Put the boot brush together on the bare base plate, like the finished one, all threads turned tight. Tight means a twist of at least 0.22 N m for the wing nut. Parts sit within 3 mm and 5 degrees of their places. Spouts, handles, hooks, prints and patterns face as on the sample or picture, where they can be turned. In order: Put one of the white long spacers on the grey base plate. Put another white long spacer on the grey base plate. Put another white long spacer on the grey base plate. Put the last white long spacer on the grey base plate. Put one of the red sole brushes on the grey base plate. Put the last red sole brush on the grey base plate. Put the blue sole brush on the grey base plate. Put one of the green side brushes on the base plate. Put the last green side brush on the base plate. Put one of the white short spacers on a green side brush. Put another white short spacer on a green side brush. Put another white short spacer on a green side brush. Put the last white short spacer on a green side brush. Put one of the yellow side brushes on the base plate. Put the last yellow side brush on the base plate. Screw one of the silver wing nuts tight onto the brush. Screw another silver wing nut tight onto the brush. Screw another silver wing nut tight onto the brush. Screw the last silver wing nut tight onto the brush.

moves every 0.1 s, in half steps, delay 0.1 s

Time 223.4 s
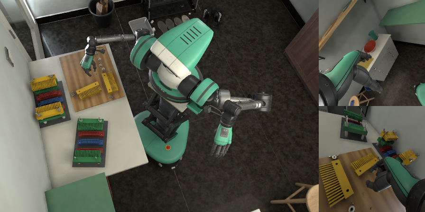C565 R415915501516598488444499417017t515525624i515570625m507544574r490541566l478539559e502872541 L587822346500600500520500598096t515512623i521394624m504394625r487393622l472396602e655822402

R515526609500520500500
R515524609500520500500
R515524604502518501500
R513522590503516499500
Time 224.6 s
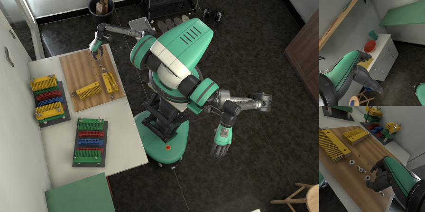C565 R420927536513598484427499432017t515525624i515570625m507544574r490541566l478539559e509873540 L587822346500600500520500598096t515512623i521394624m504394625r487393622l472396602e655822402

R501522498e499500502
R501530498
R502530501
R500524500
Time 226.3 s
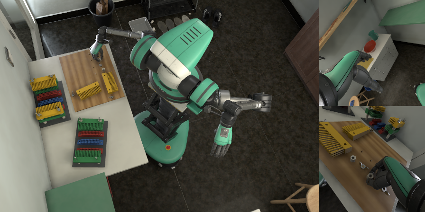C565 R420935536513598485427500432007t515530625i516561626m507544574r490541566l478539559e508874539 L587822346500600500520500598096t515512623i521394624m504394625r487393622l472396602e655823402

Rt501510497i501491497m500500497r500500497l501500497
Rt501512497i502489497
R500490500m500500497r500500497l501501497
R500472500i502489496m500500497r500500497l501501497
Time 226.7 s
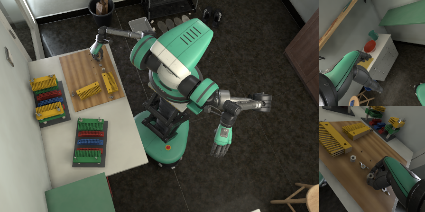C565 R420935536513598485427500432005t515532624i516560626m507544571r490541563l479539556e508874539 L587822346500600500520500598096t515512623i521394624m504394625r487393622l472396602e655823402

R499450497t502511497m500500497
R498432490m500500497r500500497l500500498
R495424473500502500500e509492504
R489426453m500500497r500501497l500500498e503508493
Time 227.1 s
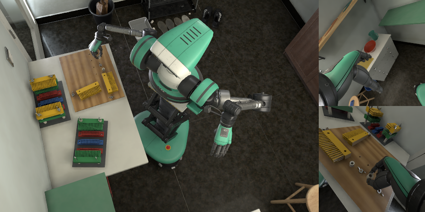C565 R420922534513598485427500432005t515531624i516559625m507544567r490541560l479540553e510871541 L587822346500600500520500598096t515512623i521394624m504394625r487393622l472396602e655823402

R482440430498502499500
R476460409498504499500t501512497m500500497r500501498l500501498
R473476397
R473482392500504500500
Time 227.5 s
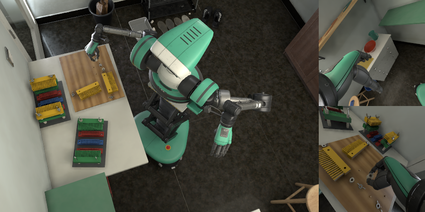C565 R416913517513598485425500434005t515532624i516559625m507544564r490542557l478541551e509874539 L587822346500600500520500598096t515512623i521394624m504394625r487393622l472396602e655822402

R475484393500504500500t502512497m500501498r500501499l500501500
R475484393500506500500
R473486392
R473486392499504502500
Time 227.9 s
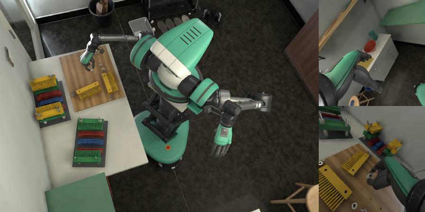C565 R410910495513598485423501436005t515532624i516560625m507545562r490542556l478542551e502876538 L587822346500600500520500598096t515512623i521394624m504394625r487393622l472396602e655822402

R475486393497504501500
R478484392497504501500
R482484392500504500500
R485484391500506500500
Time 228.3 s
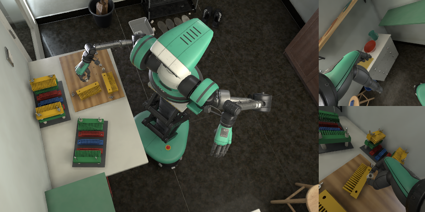C565 R406907473513598484421500438005t515532624i516560625m507545562r490542556l478542551e490879536 L587822346500600500520500598096t515512623i521394624m504394625r487393622l472396602e655822402

R490484389499506502500
R495484389499504502500
R498484391499504502500
R503484391500504500500
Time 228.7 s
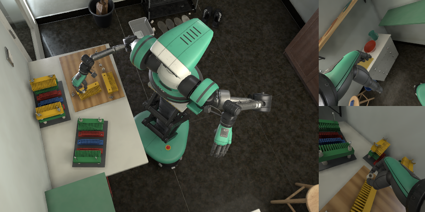C565 R404904450511598484419500441005t515532624i516560625m507545562r490542556l478542551e477880530 L587822346500600500520500598096t515512623i521394624m504394625r487393622l472396602e655822402

R507484391498506499500
R509484392
R514484391499504502500
R518484391499504502500
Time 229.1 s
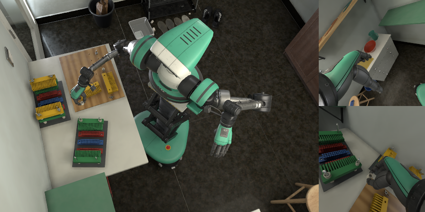C565 R406901428511598484417500444005t515532624i516560625m507545562r490542556l478542551e463880520 L587822346500600500520500598096t515512623i521394624m504394625r487393622l472396602e655822402

R524486392497506501500
R528486394498504499500
R532484395500504500500
R534484395500504500500
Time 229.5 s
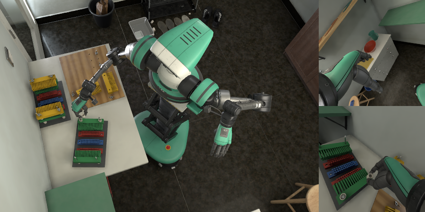C565 R411898407510598483415500447005t515532624i516560625m507545562r490542556l478542551e454883503 L587822346500600500520500598096t515512623i521394624m504394625r487393622l472396602e655822402

R538484396
R540486397498504499500
R541486398499504502500t503512497i501490497
R542486396499504502500
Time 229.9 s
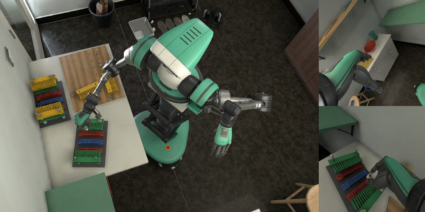C565 R418895385510598482413500450005t515532624i516560625m507545562r490542556l478542551e452885482 L587822346500600500520500598096t515512623i521394624m504394625r487393622l472396602e655822402

R541484398499504502500
R541484398498504499500
R541486400498504499500
R538488405500504500500
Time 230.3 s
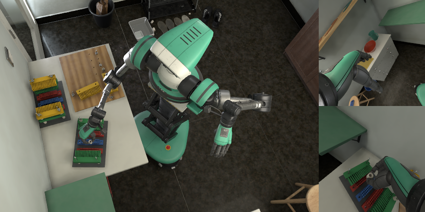C565 R427892364509598482412499452005t517532624i515560626m507545562r490542556l478542551e455883461 L587822346500600500520500598096t515512623i521394624m504394625r487393622l472396602e655822402

R534502419500504500500e511476434
R524522439e508484460
R513538462497502501500t501511496i502488496e509498482
R506544483
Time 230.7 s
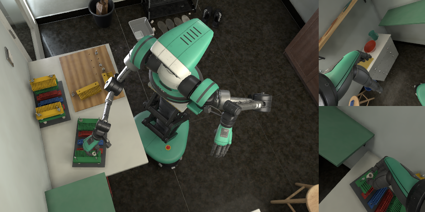C565 R432895350509598482411499454005t517532624i515560626m507545562r490542556l478542551e457879451 L587822346500600500520500598096t515512623i521394624m504394625r487393622l472396602e655823402

R502534496
R501518503500500500500
R499504502
hold
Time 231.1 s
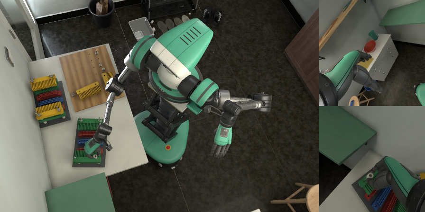C565 R432900350509598481411499455005t516532624i516560625m507545562r490542556l478542551e458881451 L587822346500600500520500598096t515512623i521394624m504394625r487393622l472396602e655823402

hold
R500506500
R497512501t500511497
R497518501
R499518502
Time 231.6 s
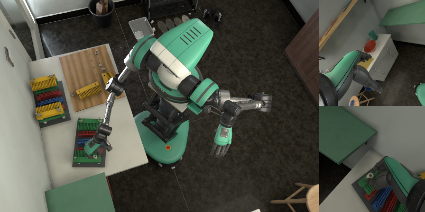C565 R431902350509598481411499455005t516532624i516560625m507545562r490542556l478542551e458881452 L587822346500600500520500598096t515512623i521394624m504394625r487393622l472396602e655823402

R502518501
R500522500
R500536500
R500548500
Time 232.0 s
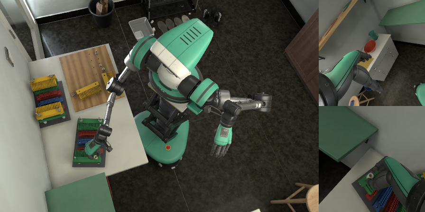C565 R432907350509598481411499454005t515532624i516560625m507545562r490542556l478542551e459883453 L587822346500600500520500598096t515512623i521394624m504394625r487393622l472396602e655823402

R500548500
R500538500
R500526500
R500520500
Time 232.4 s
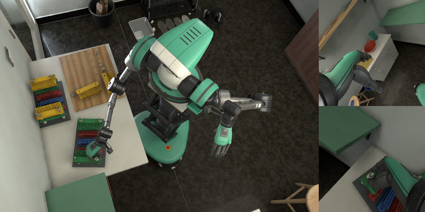C565 R431915350509598481411499455005t515532624i516560625m507545562r490542556l478542551e461884454 L587822346500600500520500598096t515512623i521394624m504394625r487393622l472396602e655823402

hold
hold
hold
hold
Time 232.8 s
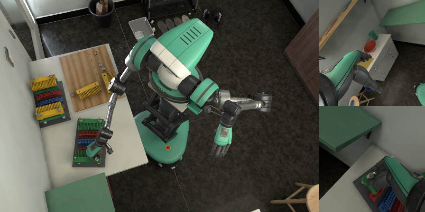C565 R431917350509598481411499455005t515532624i516560625m507545562r490542556l478542551e461885454 L587822346500600500520500598096t515512623i521394624m504394625r487393622l472396602e655823402

Rt501506499i501494499
Rt500501500i500499500
Rt500499500i500501500
Rt500499500i500502500
Rt500498500
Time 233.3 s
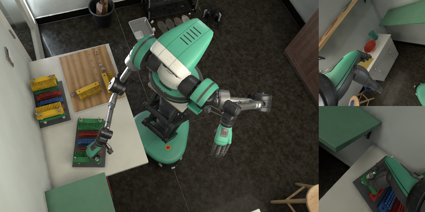C565 R431917350509598481411499455008t515530624i516561626m507545562r490542556l478542551e461885454 L587822346500600500520500598096t515512623i521394624m504394625r487393622l472396602e655823402

Rt500497500i499503500
Rt500494500i499507500m500499504r500499502l500499501
Ri499508500r500498506l501498505
R500500500t500497500i500507499m499499508l500499504
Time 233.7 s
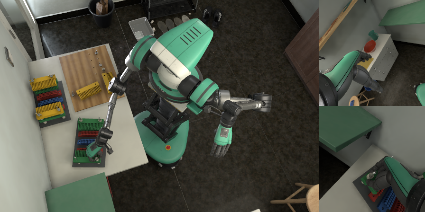C565 R431917350509598481411499455014t515526625i515566626m507544564r490542558l478541552e461885454 L587822346500600500520500598096t515512623i521394624m504394625r487393622l472396602e655823402

Ri500505499m499500504l500499503
Ri500501500m500500503r500500502l500500502
Ri500499501m500500502r500500502
R500492500i500498500r500500502l501500502
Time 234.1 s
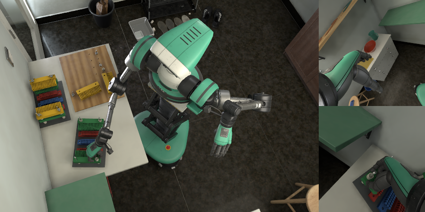C565 R431917350509598481411499455018t515524624i515572625m506544570r490540563l478540556e461885454 L587822346500600500520500598096t515512623i521394624m504394625r487393622l472396602e655823402

R500478500i500498500m500500502r500500502
R500458500i500498500m500500502r500500502l500500502
R500440500i500499500m500500502
R500426500m500500502e483480490
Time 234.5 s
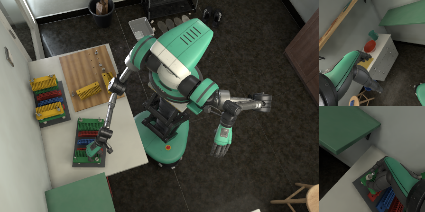C565 R432911350509598481411499455017t515524624i515570626m506543572r490540565l478540559e460883453 L587822346500600500520500598096t515512623i521394624m504394625r487393622l472396602e655823402

R500418500l501499501
R499418502e476470486
R500422500e468464487
R500434500e472468489
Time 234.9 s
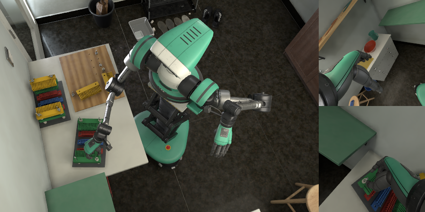C565 R432895350508598481411499455017t515524624i515569625m506543574r490540566l479539560e455877451 L587822346500600500520500598096t515512623i521394624m504394625r487393622l472396602e655822402

R500450500
R500470500
R500484500
hold
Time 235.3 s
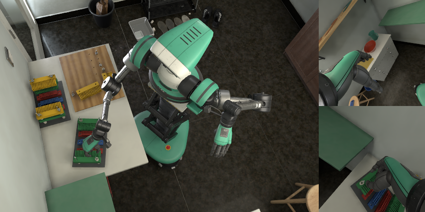C565 R432886350508598481411499455017t515524624i515569625m506543574r490540566l479539560e453874449 L587822346500600500520500598096t515512623i521394624m504394625r487393622l472396602e655822402

hold
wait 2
R498502504499500497500
R498506508499498493500
R497510516498496490500e506516516
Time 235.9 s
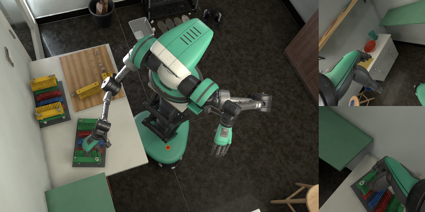C565 R432886351510598481411500455017t515524624i515569625m506543574r490540566l479539560e453875450 L587822346500600500520500598096t515512623i521394624m504394625r487393622l472396602e655822402

R493512523495496487500e510524520
R492516532495494482500e513530528
R488518541492494479500e514532535
R481520551491494478500e517536543
